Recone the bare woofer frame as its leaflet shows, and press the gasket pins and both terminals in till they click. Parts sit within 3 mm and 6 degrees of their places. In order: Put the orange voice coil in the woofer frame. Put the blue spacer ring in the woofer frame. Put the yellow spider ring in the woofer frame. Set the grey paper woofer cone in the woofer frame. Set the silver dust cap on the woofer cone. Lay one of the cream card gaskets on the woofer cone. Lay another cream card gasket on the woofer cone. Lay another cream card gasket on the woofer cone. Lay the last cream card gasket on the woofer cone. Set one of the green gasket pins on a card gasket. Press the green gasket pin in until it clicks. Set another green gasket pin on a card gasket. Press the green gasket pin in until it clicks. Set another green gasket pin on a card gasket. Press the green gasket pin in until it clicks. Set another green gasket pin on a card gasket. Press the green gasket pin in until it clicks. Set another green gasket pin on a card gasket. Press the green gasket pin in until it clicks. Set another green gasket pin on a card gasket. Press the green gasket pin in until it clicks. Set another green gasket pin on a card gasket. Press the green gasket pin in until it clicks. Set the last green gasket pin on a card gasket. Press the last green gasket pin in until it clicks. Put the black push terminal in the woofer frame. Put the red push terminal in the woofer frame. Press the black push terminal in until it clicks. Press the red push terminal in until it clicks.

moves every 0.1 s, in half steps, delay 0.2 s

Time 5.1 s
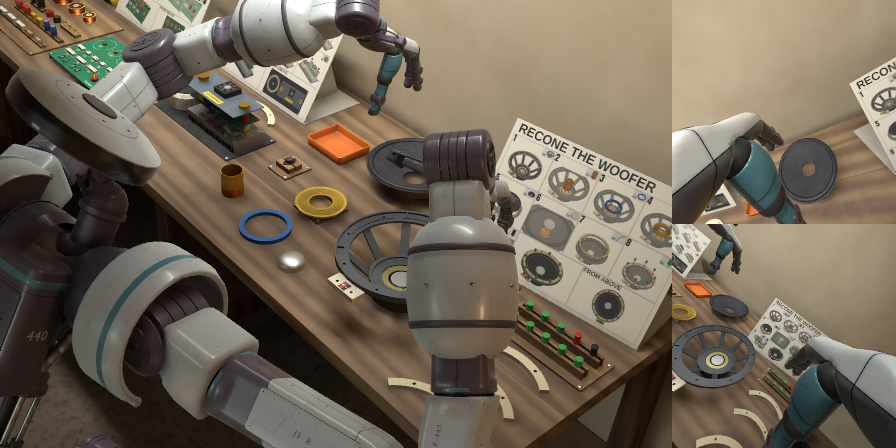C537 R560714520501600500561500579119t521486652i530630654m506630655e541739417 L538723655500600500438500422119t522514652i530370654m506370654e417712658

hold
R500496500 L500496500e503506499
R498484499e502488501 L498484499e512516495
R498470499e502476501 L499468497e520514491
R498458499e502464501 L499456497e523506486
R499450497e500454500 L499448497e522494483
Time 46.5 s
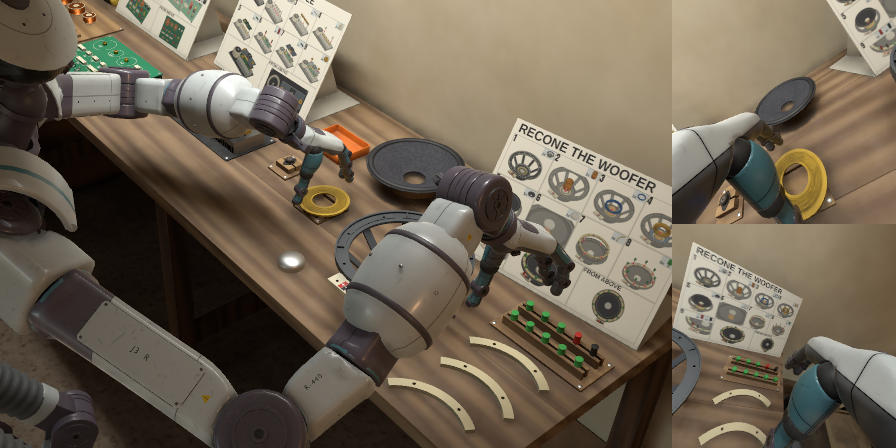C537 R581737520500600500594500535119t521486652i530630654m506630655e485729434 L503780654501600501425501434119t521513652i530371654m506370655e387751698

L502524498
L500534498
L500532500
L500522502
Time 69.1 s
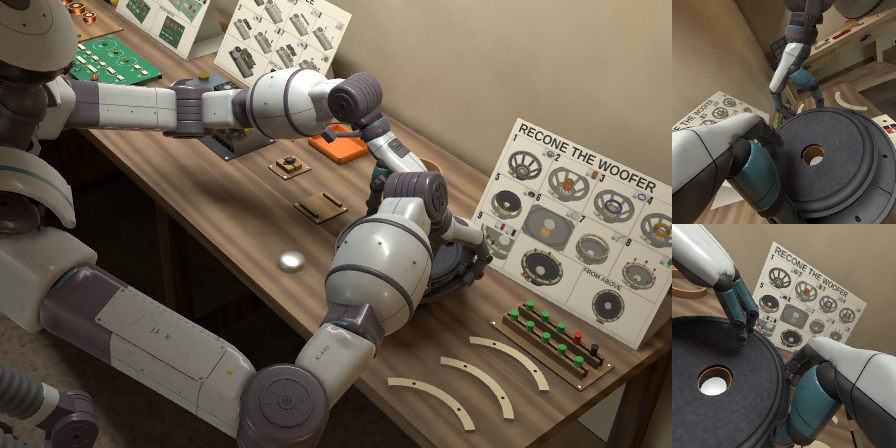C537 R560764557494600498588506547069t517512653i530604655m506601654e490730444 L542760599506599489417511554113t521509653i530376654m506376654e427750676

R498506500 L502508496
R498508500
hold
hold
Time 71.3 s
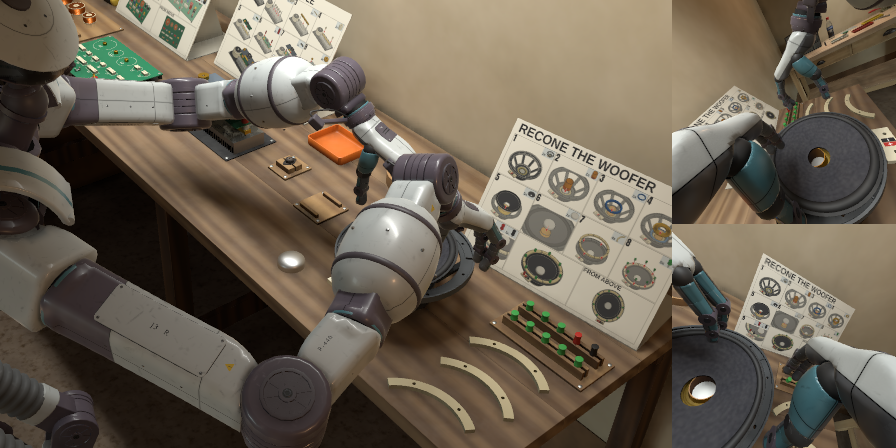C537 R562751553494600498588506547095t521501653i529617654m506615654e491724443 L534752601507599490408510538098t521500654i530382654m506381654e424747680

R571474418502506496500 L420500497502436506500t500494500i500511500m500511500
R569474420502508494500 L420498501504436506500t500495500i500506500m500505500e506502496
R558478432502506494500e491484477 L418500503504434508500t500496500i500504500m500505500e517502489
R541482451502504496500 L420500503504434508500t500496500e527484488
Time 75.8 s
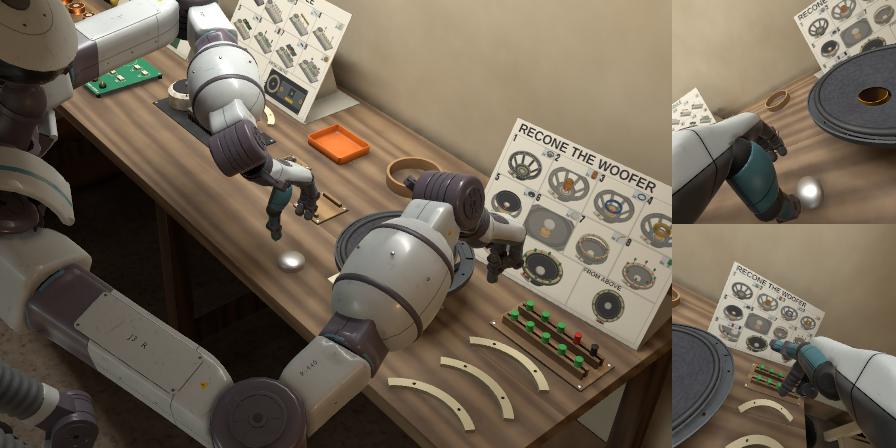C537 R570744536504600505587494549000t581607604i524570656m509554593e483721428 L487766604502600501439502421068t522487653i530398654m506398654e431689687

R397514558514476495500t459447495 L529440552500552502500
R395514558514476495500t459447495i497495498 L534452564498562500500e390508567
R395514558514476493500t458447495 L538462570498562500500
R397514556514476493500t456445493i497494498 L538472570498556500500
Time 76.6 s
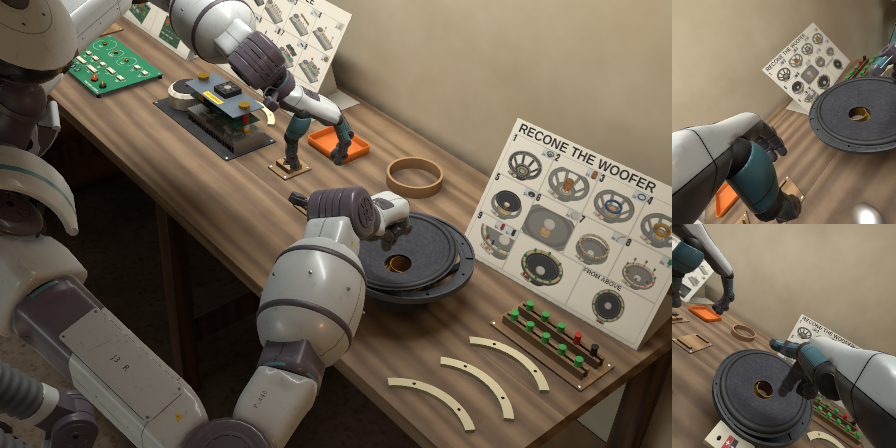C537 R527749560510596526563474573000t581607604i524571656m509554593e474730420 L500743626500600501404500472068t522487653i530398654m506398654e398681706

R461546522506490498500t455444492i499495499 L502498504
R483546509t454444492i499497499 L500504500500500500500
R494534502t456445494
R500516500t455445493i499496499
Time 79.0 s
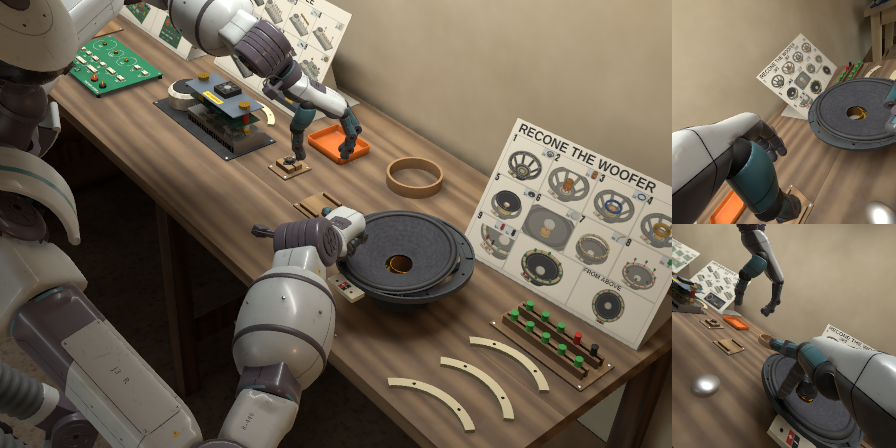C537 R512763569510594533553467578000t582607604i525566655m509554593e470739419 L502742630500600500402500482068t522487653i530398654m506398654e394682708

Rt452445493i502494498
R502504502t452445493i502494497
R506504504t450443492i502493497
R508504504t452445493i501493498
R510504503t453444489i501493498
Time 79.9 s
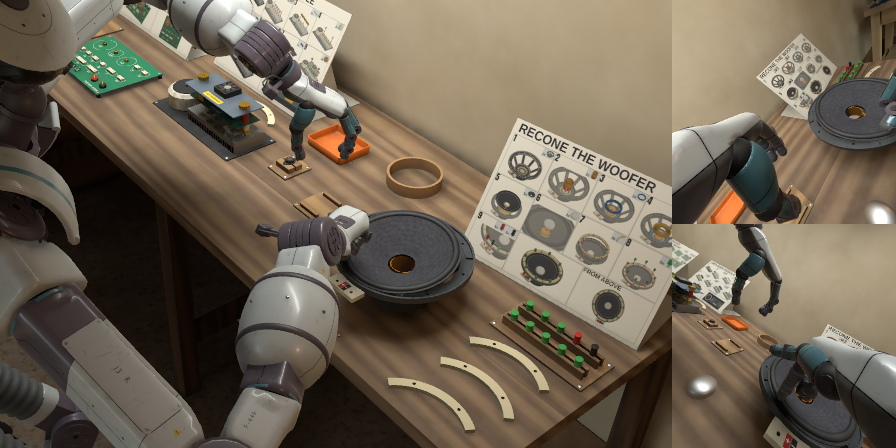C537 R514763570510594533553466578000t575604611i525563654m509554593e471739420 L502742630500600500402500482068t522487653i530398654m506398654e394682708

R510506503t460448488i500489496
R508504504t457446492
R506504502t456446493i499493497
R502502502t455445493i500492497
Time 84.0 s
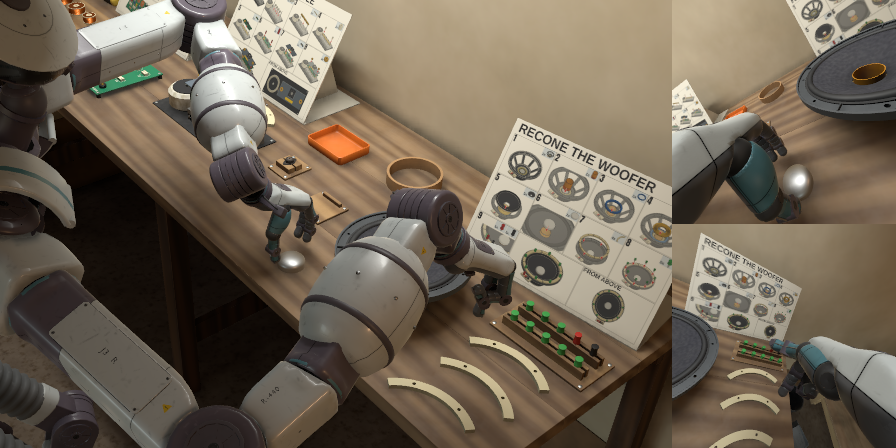C537 R564742513500600500596500530000t581607604i524570656m509555593e474718415 L487782603501600501439501421068t522487653i530398654m506398654e434699685

Rt452443492i500498500 L500512498
Rt453444492i500498500 L500512500
Rt453444493 L502512500
Rt453445493 L500512500
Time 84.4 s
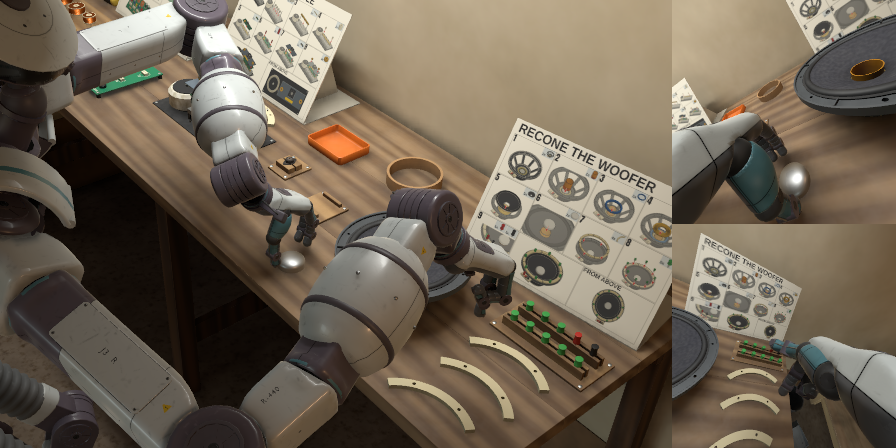C537 R564742513500600500596500530000t581607604i524572657m509555593e474718415 L487784602501600501439501421068t522487653i530398654m506398654e434701685

Rt453445493 L500510500
Rt453444492 L500510500
Rt453444493 L500512500e504500496
Rt453445493 L500512500
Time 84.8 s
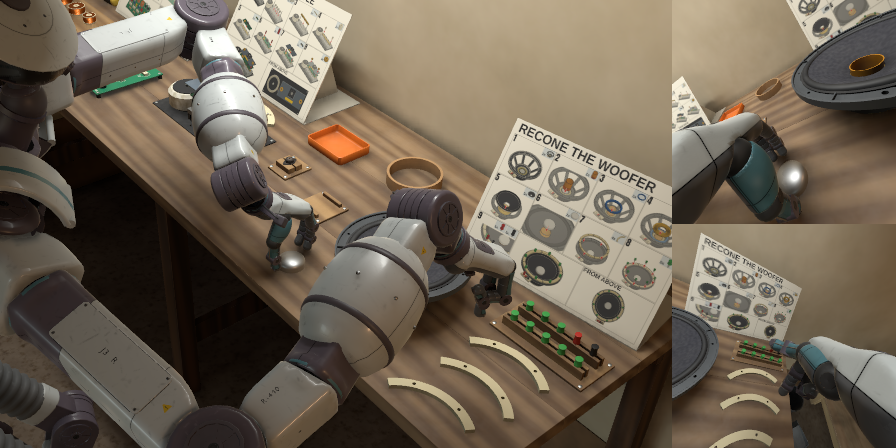C537 R564742513500600500596500530000t581607604i524572657m509555593e474718415 L487787602501600501439501421068t522487653i530398654m506398654e435702685

Rt453445493i501498500 L500512500
Rt451443492 L500512500
Rt451443492 L500500500
Rt455446491i500498499
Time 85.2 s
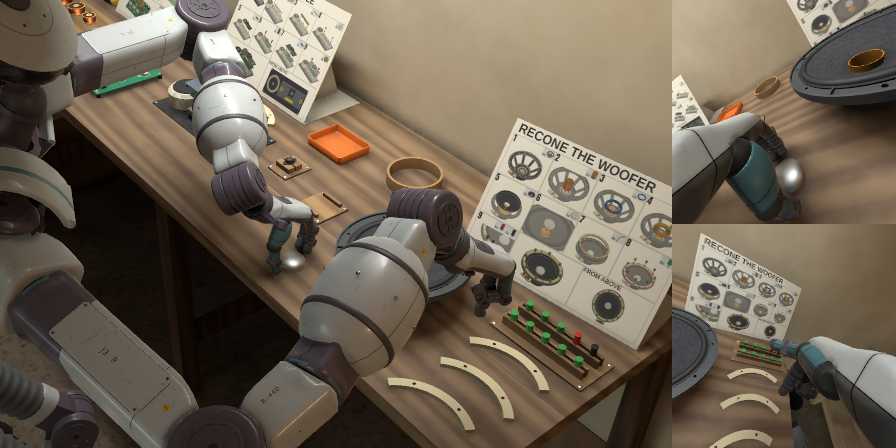C537 R564742513500600500596500530000t581607604i524573657m509555593e474718415 L487789602501600501439501421068t521486653i530398654m506398654e435703684

Rt460448486i500496499
Rt458446486i500496499
Rt454444490
Rt454445493i500496499
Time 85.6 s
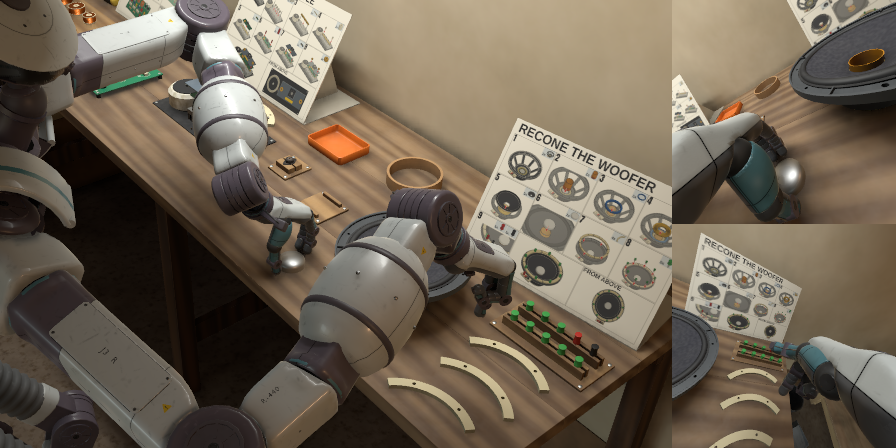C537 R564742513500600500596500530000t580607605i524572657m509555593e474718415 L487789602501600501439501421068t521486653i530398654m506398654e435703684

Rt454445493i500497500
Rt454445493
Rt452443492 L498502500t500499500i500501500m500501500
Rt453445493i500498500 Lt500496500i500504500m500504500
Rt454445493 Lt500495500i500505500m500505500
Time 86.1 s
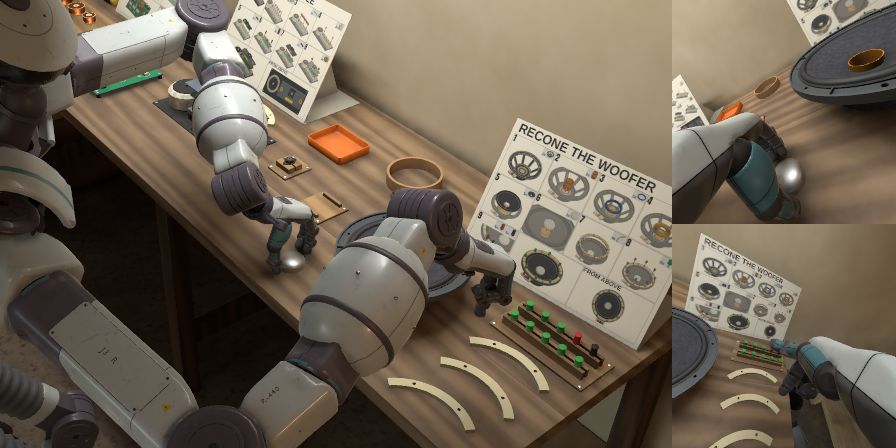C537 R564742513500600500596500530000t581607604i524572657m509555593e474718415 L487789602501600501439501421068t521486653i530398654m506398654e435703684

Rt453445493 Li500505500m500505500
Rt452443492i500497499 Lt500495500i500505500m500505500
Rt451443492 L502502502i500505500m500505500
Rt453444492i501497500 Lt500496500i500505500m500505500
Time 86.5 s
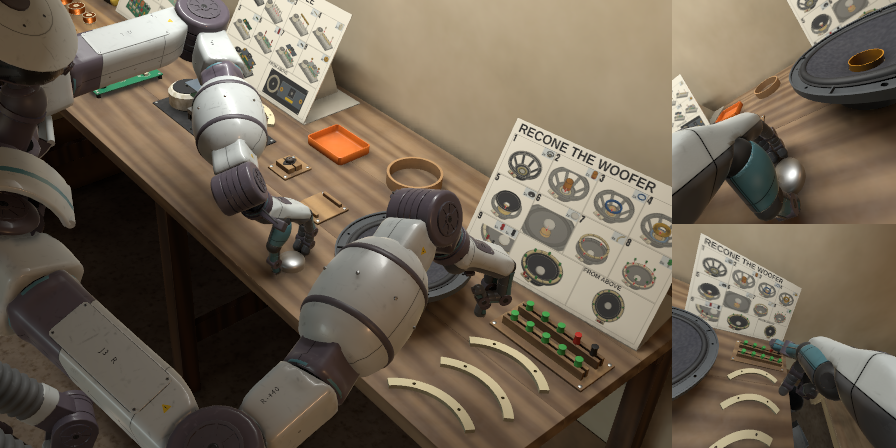C537 R564742513500600500596500530000t581607604i524573657m509555593e474718415 L487789602501600501439501421061t522484653i530403655m506402654e435703684

Rt455445490i500498500 Lt500495500i500505500m500505500
Rt459446485 Lt499500500i500499500m500505500
Rt460446484i500496499 Li500499500m500505500
Rt462448485i500495499 Lm500505500
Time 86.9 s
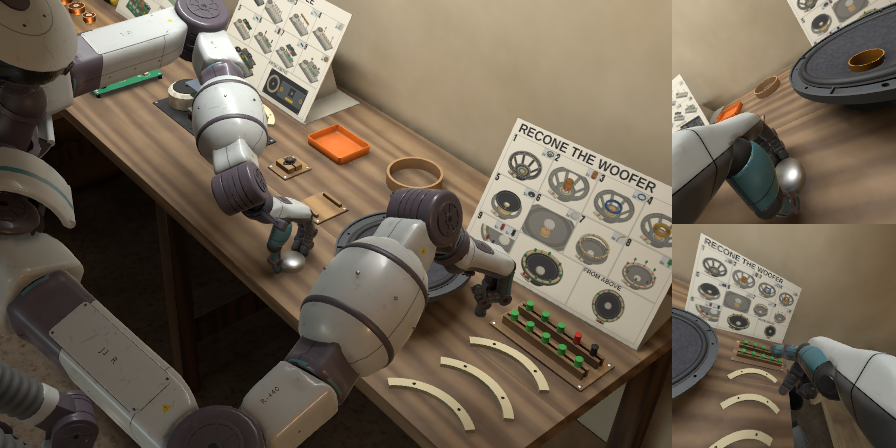C537 R564742513500600500596500530000t574604611i523575657m509555593e474718415 L487789602501600501439501421053t522482653i530408655m506409654e435703684

Rt463449486i499495499 Lm500505500
Rt459446486i499495499 Lt500495500i500502500m500500499
Rt458446491 Lt500492499i500505499m500500499
Rt455444492 Lt500488499i500506499m500500499
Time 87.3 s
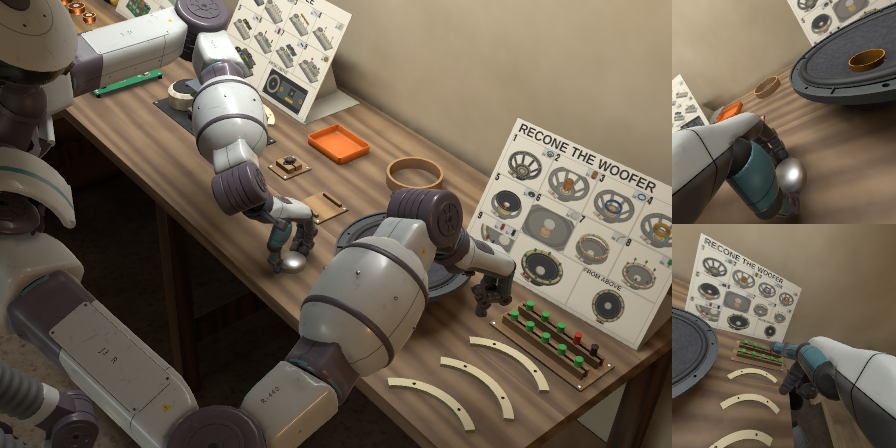C537 R564742513500600500596500530000t580607605i523574657m509555593e474718415 L487789603501600501439501421051t521482653i530407655m506414655e435703684

Rt456446494 L500502500t501490499
Rt456445493 L500500500t501490499i500507499m500503500
Rt456445493i499497499 Lt501490499
Rt454443492 L500498500
Rt454443492 Li499508499
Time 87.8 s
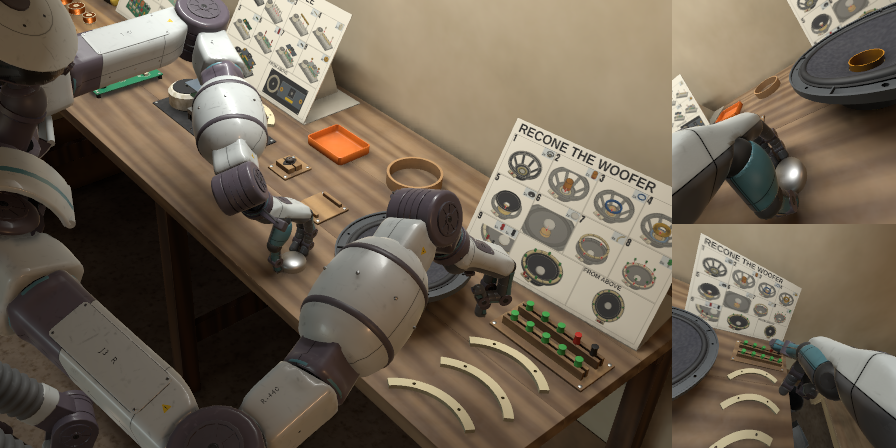C537 R564742513500600500596500530000t581608604i524574657m509555593e474718415 L487789602501600501439501421048t521480653i530408654m506415654e435703684

Rt455445493i500496499 L500498500
Rt453443492 L500498500
Rt455445493 L500496500
Rt453443492 L500494500
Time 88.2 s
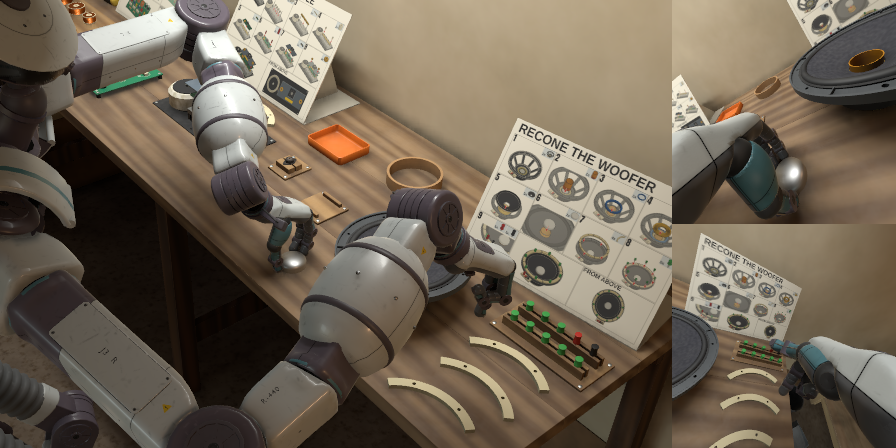C537 R564742513500600500596500530000t581608604i524573657m509555593e474718415 L487789602501600501439501421047t521479653i530408655m506415654e435703684

Rt453443492 L500492500
Rt452443492 L500478500
Rt454445493 L500458500
Rt454445493 L504434498e496458504
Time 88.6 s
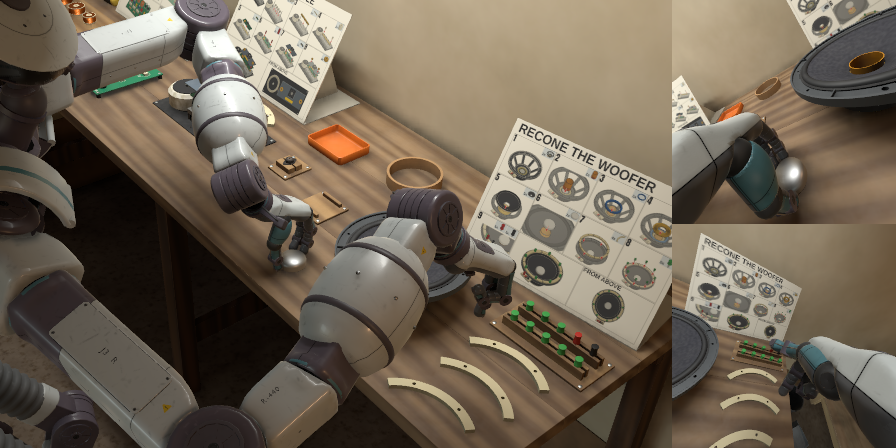C537 R564742513500600500596500530000t581608604i524572657m509555593e474718415 L487788602501600501439502421047t521479653i530408655m506415654e435702684

Rt452443491 L508414498e498442500
Rt452443492 L520406493
Rt454444492 L529410490e507442488
Rt454445493i500498500 L543422485500508500500e511420477
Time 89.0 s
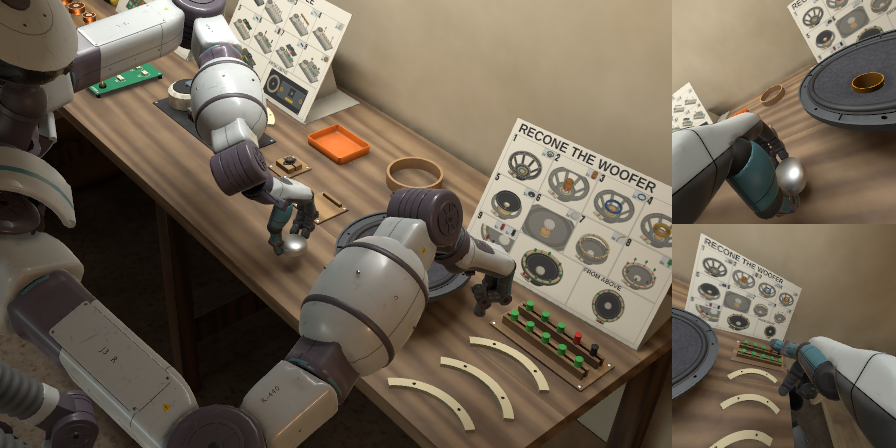C537 R564742513500600500596500530000t581607604i524572657m509555593e474718415 L488775602501600501439502421047t521479653i530408655m506415654e434695685

Rt452443491 L555434481500518500500e509424477
Rt452443492i501496499 L569446476500528500500e507448482
Rt453444492i501497499 L581460473500536500500
Rt453444492 L594476468500542500500e515504487
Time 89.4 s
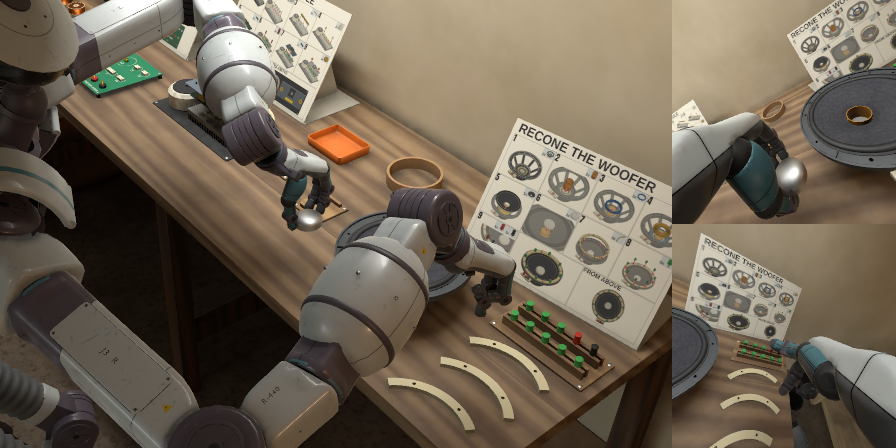C537 R564742513500600500596500530000t581607604i524574657m509555593e474718415 L496758599501600501434502425047t521479653i530408655m506415654e435680682

Rt453445493i501497500 L606488466500542500500e525518480
Rt453444493e500504500 L614498461498542498500e529520476
Rt452443492i501497500 L616500459498542498500e532514468
Rt451443491i500498500 L606510464498540496500e530518470
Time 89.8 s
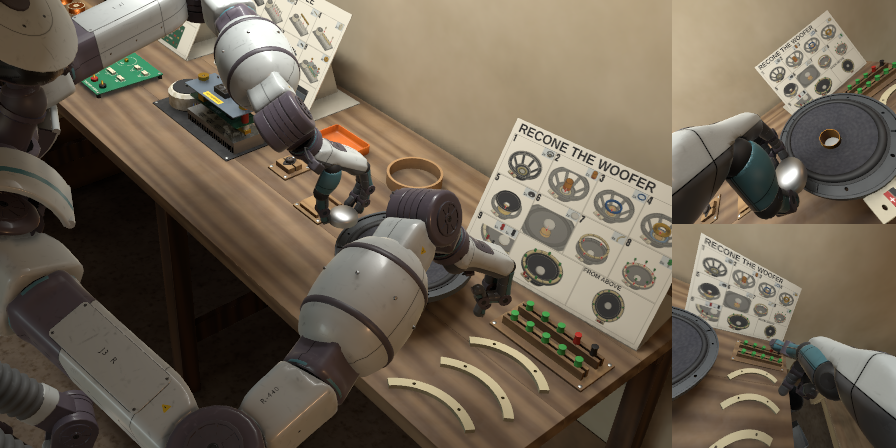C537 R564742513500600500596500530000t581608604i524573657m509555593e474718415 L515752592500600502416501446047t521479653i530408655m506415654e439678678

Rt454444489 L590526469498538496500
Rt458446485i500496499 L565546478498528496500
Rt460446484i500496499 L543552487
Rt462448485i500495499 L520558495
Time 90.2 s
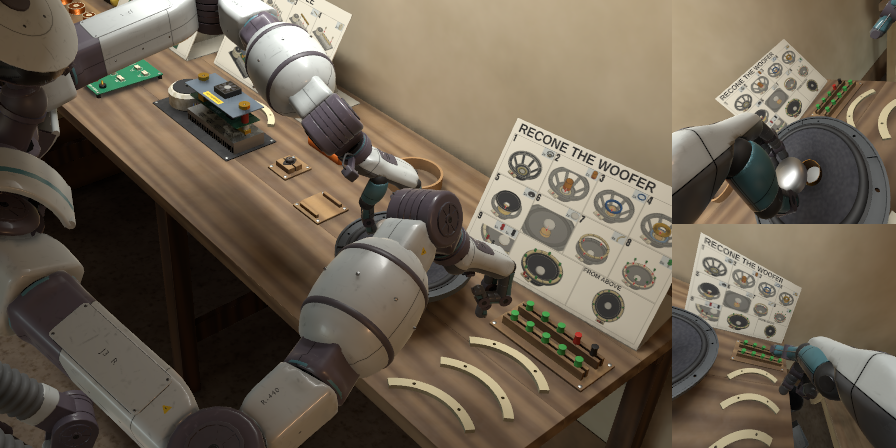C537 R564743513499600500596501530000t573604612i523575657m509555593e474719415 L537754584500600501404500473047t521479653i530408655m506415654e446682671

Rt463448485i499495499 L508550498e508526494
Rt460446486i499496499 L502530500
Rt458446492
Rt455444492 L498504500500500500500
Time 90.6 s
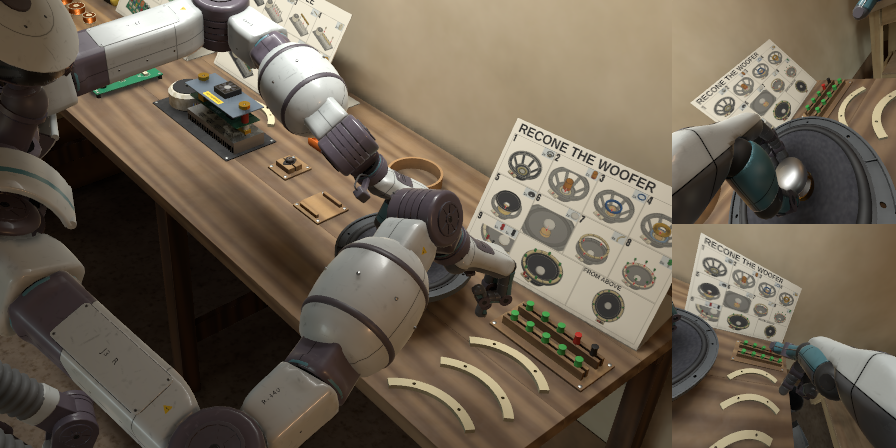C537 R564742513500600500596500530000t579607605i524574657m509555593e474718415 L543764582501600501402501478047t521479653i530408655m506415654e449689669

Rt455444492
Rt456445494 L500500500
Rt456445494 L500504502500500502500
Rt456445493i499499500 L500508502500500504500
Rt453443492 L500510502
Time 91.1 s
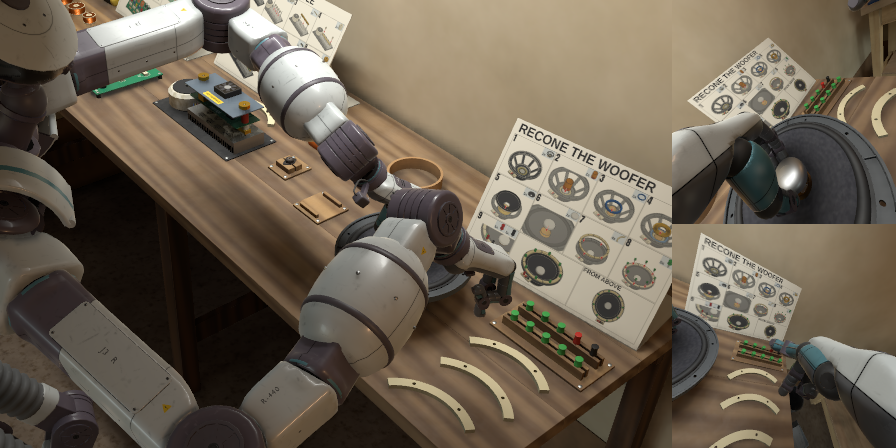C537 R564742513500600500596500530000t581608604i524572657m509555593e474718415 L543766582502600501402502478047t521479653i530408655m506415654e449689668

Rt453443492 L500510502500500502500
Rt455445493 L500512502
Rt455445493i500497499 L500512500
Rt454444492i500496499 L500512500
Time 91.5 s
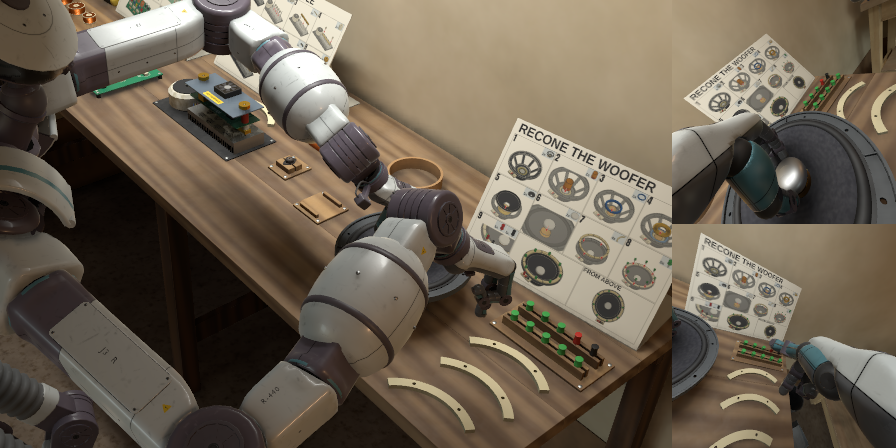C537 R564742513500600500596500530000t581608604i524574657m509555593e474718415 L543768583500600501402500478047t521479653i530408655m506415654e449690668

Rt453443492 L500512500
Rt453443491 L500512500
Rt454444493 L500512500
Rt452443492i500496499 L500512500
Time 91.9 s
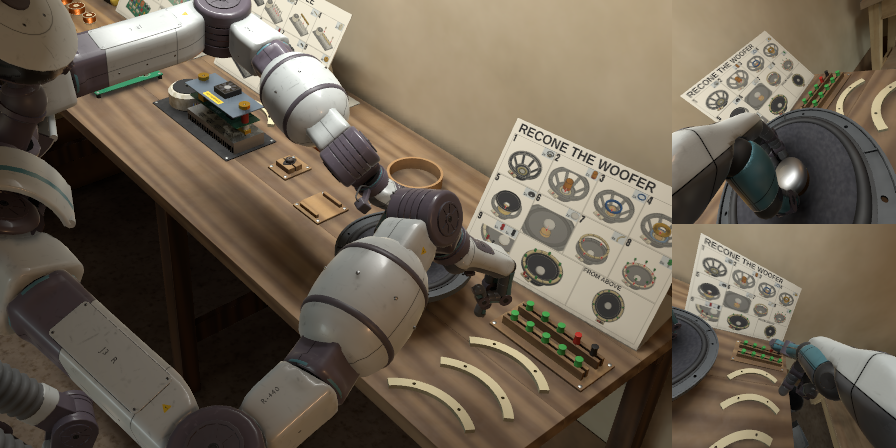C537 R564742513500600500596500530000t581608604i524572657m509555593e474718415 L543770583499600501402500478047t521479653i530408655m506415654e449692668

Rt454445493i500497500 L500512500
Rt452443492i500497499 L500500500i500506499m500502499
Rt452443491i500498500
Rt452443492i500498500
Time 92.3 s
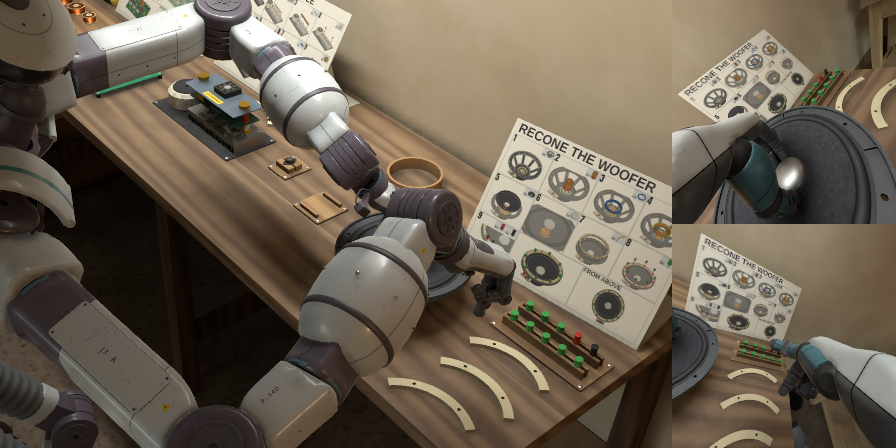C537 R564742513500600500596500530000t581608604i524573657m509555593e474718415 L543772583500600500402500478047t521479653i530408654m506415654e450693668

Rt453444493
Rt453445493
Rt453445493
Rt453444493
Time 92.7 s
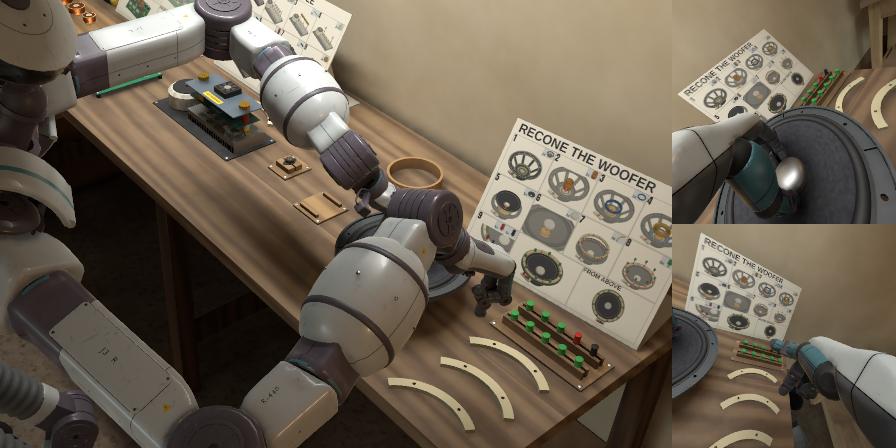C537 R564742513500600500596500530000t581608604i524573657m509555593e474718415 L543771583499600501402500478047t521479653i530408654m506416654e450693668

Rt453444506i500508501
Rt452438526i498529502
Rt451421538i497546498
Rt453395542i498545494
Rt447382544i499531493
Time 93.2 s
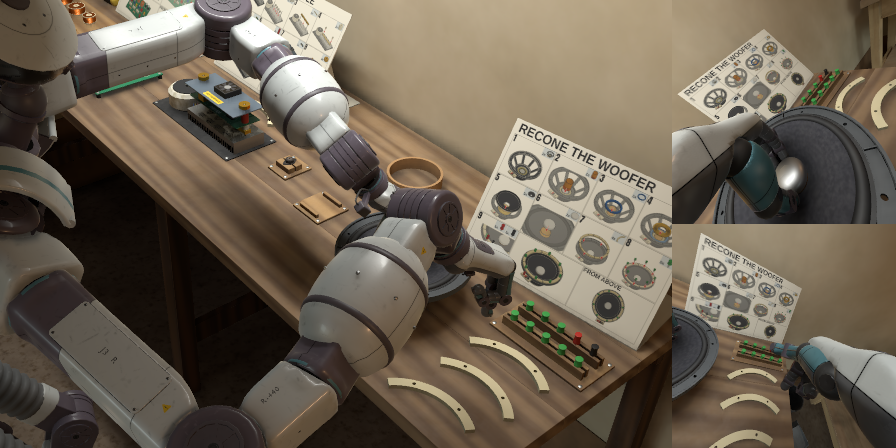C537 R564742513500600500596500530000t578606607i522593659m509555593e474718415 L543771583499600501402500478047t521479653i530408654m506416654e450693668

Rt446371544
Rt449380533
Rt444439510
Rt481485498i501501500
